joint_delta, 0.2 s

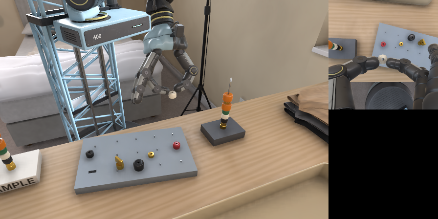R joints -32 27 -43 139 -19 -7 134, 593 -120 166, 42 -29 -86, -48 -88 6, 12, tips 0 -20 158, 30 101 174, 0 16 161, -30 96 176. Torso joints 510. Camera 929 -522 466, -56 61 -56, 75 66 -2

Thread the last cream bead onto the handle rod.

R476470523475472545500488t500505497i500496502m500493496r500499501 T501
